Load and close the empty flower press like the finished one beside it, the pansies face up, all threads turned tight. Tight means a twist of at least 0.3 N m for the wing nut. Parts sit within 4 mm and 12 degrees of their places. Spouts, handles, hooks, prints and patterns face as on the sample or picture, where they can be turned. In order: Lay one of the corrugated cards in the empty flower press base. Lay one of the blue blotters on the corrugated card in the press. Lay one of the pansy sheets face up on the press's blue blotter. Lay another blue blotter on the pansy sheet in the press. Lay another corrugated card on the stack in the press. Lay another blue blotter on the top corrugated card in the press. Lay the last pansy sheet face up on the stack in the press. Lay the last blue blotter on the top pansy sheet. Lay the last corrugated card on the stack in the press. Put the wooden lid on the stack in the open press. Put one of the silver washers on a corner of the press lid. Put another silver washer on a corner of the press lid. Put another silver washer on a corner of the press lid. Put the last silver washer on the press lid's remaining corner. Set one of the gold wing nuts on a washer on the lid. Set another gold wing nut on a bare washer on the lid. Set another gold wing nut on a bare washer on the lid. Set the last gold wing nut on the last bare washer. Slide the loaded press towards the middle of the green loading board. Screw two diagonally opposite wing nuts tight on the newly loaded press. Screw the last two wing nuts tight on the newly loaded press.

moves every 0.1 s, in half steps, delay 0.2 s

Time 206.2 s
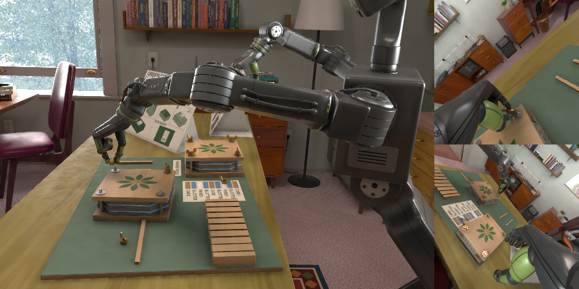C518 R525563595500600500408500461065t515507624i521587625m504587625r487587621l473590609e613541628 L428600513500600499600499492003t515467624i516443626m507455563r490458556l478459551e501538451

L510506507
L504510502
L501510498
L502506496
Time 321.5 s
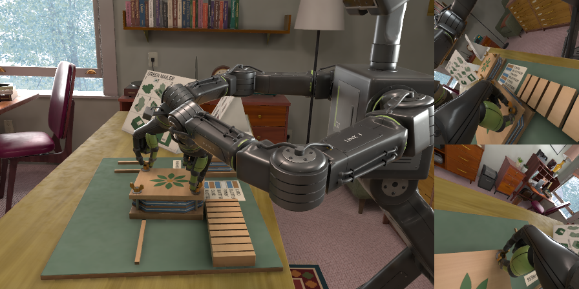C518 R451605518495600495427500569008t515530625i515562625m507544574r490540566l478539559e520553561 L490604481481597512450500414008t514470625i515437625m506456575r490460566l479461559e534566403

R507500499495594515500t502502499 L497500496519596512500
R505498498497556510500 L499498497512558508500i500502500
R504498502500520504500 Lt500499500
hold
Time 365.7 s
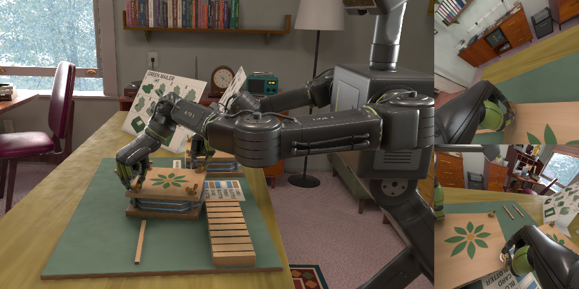C518 R489606516481596478423499563000t503536622i518554624m507544565r490541558l479541552e531577584 L449606483499600504592500539004t516467624i516441625m506456565r491459558l479460552e522559430

R502504505513410493500m500500504 L501492503494568499500t500501500i500499500m500500501r500500501l500501500
R501504503509438496500m499500503r500499502l501499502 L501492498496588500500
R502504501504474497500t504502500m499500503r500500502l501499502 L501496494500594500500r500501500
Rr500500502 L499498493502590501500e511504461
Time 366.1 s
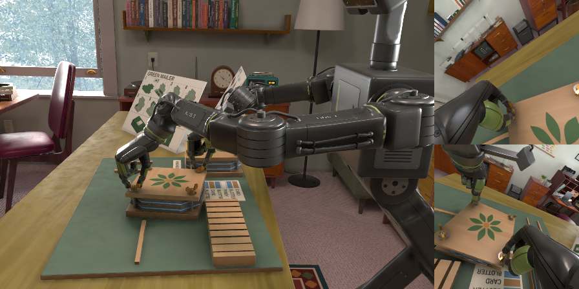C518 R490606517497598479401499512003t512533624i516557625m507544569r490541561l479540555e536570598 L449605483500600499600500499006t518468624i515438625m507456565r490459558l478461552e524558423

R504504500500498500500m500500502r500500502 L498498495502584501500t494500500
R504504500i500498500l500500501 L499496497502566501500i501503499
L500496500502536501500t487502501i501505499
Rm500500501l500500501 Lt482503501i501506499
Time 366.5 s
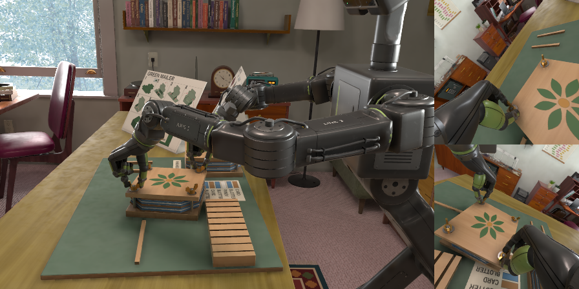C518 R490606517497598479400499509004t513533624i516559626m506544572r490541564l479539557e537570598 L448605481501600500583499445006t532467623i515436626m507456565r490460558l478461552e526559417

Lt478503501i501506499
Lt475503501i501507498
Rr500500501 L507500504502490501500t478498500m500500509r500500508l500500507
L509502505500460500500t481490498i502513496m500500507r500500506l501500505e502522505
L511504505498432499500t485482495i504520493m500500502r499499502l500499502e502542519
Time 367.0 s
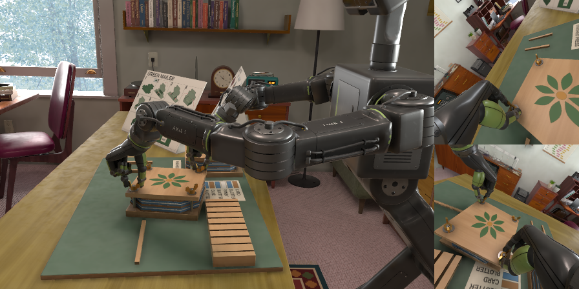C518 R490606517498598479400500509004t513533625i516560626m506544572r490541564l479539558e537570598 L448605481501600500582499442006t534467623i515436626m507456565r490460558l478461552e526559418

L508504506500414500500t489478492i504525490m500500497r500500497l501499497e494536538
R500500500 L505504507499412502500r500500497e488512550
R495500504500494500500 L504504502499438502500t495485495i503517494m500500497r500500497l501499498
R489500508500490500500 L505506494500470500500t496493498i502511497m500500497r500500497l500499498
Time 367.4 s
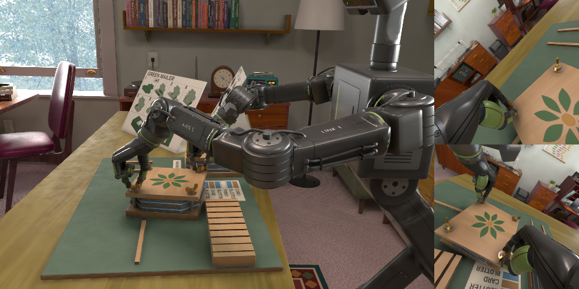C518 R490606517498598479400500509004t514533625i515560626m506544572r490541565l479539558e537570599 L449606482501600500599499484000t523463623i516441625m507456570r490459562l479460556e525565421

R484500510500490500500 L507508490499486497500i502508497m500500497r500499498
R480498512500490500500 L509508487498488499500t497495498i501507497m500500497r500499498l500499498
R480498512502492501500 L510508485498488499500t496499499i500504498
R485496508502494501500t501506499 L508508484499490497500t496501500i500503499
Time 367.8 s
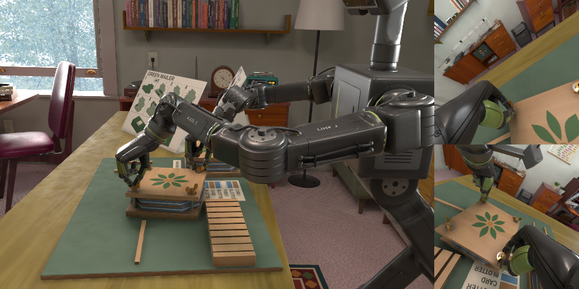C518 R488607518500598479400500502008t515527626i516557626m506544572r490541565l479539558e538570601 L450605483499600501599501515000t520459622i517445624m507456566r490459558l479459553e524565426

R494490499t501500500 L507504486t497504501i500501500m500500501r500500501l500500501
R502484496499498502500t501494501i500502500 L507496486t496509502i499495501m500500505r500500504l501501504
R505472496t501491500i499508500m500500501 L507480486t496512502i499492501m500502506r500503505l501502507
R504460497r500500501l500500501e494476499 L505466489t495513502i498492501m499500508r500501507
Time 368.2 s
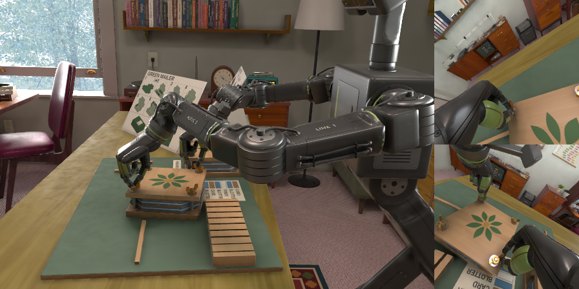C518 R485606520501598479400500499004t514531625i516556626m506544572r490541565l479539558e539569601 L450605482499600501598501520000t519459622i517444624m507456565r490459558l479459552e524564425

R504462497t500500499m500500501 L505464496t495510502i499496501l500501504
R501468503t500500499i499506500 L507468495t498509501i500494501
R497458528503494499500t500492500i500513500 L528462476498506499500t500513500i500487500
R493440553504486500500 L550450454500514500500t501510500
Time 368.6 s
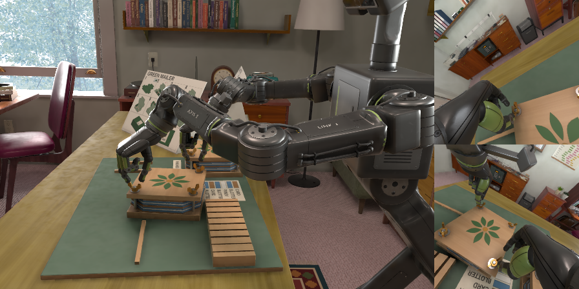C518 R485599520500598479400500498014t515525625i515564625m506544574r490541566l478539559e538565602 L451599480500600500598500521011t515472625i515435625m506457573r491460565l479461559e524561425

R493430562508480502500 L563444442500518500500
R495428563510476503500i500503500 L567442440500522500500t500502500
R493430562510474503500 L564444440500530500500e541480415
R492436561507474504500 L561446441501534498500e545480420
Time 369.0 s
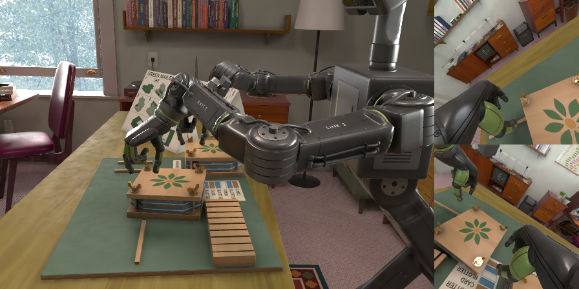C518 R484587531501599483401499487028t515517625i515576625m506544574r490541566l478539559e543558609 L461589471500600500599500510028t515483625i515423625m506457574r490460566l479461560e529559408

R492440556505480503500 L558448447501528498500e543482432
R494444551505488503500 L558452449500522500500
R500466531504494500500 L557454450498518499500
L552454455499512497500
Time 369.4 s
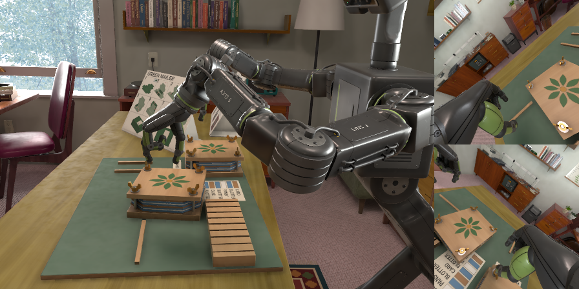C518 R482575543502599488404498472029t515517625i515577626m506544574r490541566l478539559e547553613 L472579461499600500600501491028t515483625i515423625m506457574r490460566l479461560e537555396

L532472472501506498500
R501500498500500500500
hold
hold
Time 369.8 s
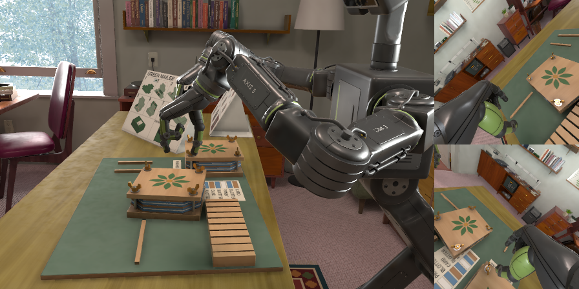C518 R482571547502599490405499469029t515517625i515577626m506544574r490541566l478539559e548552614 L482571452500600500598500481028t515483625i515423625m506457574r490460566l479461560e545553387

hold
hold
L504496497
R504496500
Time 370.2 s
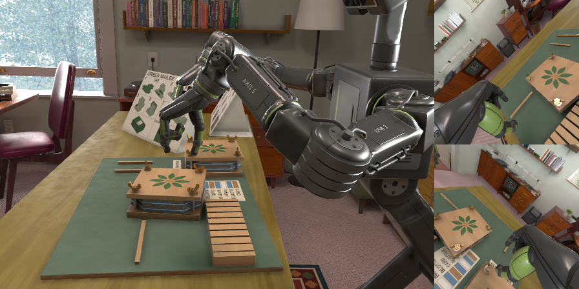C518 R481571547502599490405499469029t515517625i515577626m506544574r490541566l478539559e548552614 L482571452500600500598500481028t515483625i515423625m506457574r490460566l479461560e544553387

L503496499
hold
hold
hold
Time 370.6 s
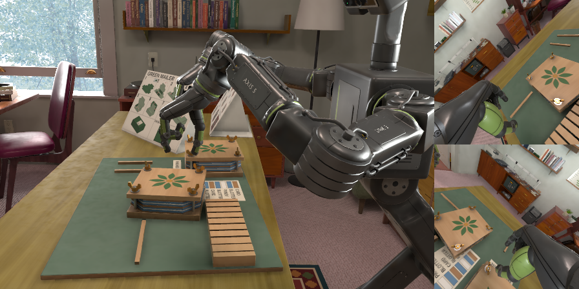C518 R482571547502599490405499469029t515517625i515577626m506544574r490541566l478539559e549552614 L482571452500600500598500481028t515483625i515423625m506457574r490460566l479461560e544553387

hold
hold
hold
hold
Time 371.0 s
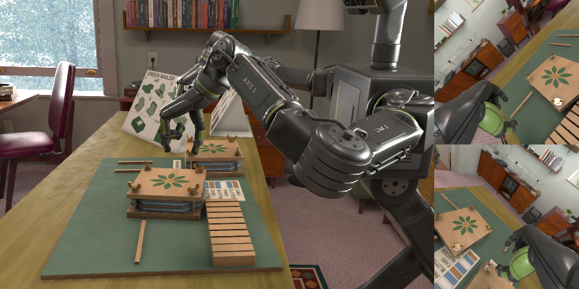C518 R482571547502599490405499469029t515517625i515577626m506544574r490541566l478539559e549552614 L482571452500600500598500481028t515483625i515423625m506457574r490460566l479461560e544553387

hold
hold
hold
hold
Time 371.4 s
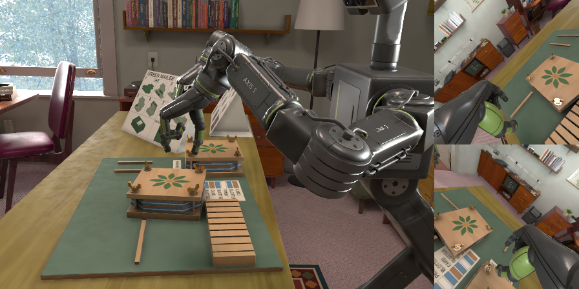C518 R482571547502599490405499469029t515517625i515577626m506544574r490541566l478539559e549552614 L482571452500600500598500481028t515483625i515423625m506457574r490460566l479461560e544553387

done
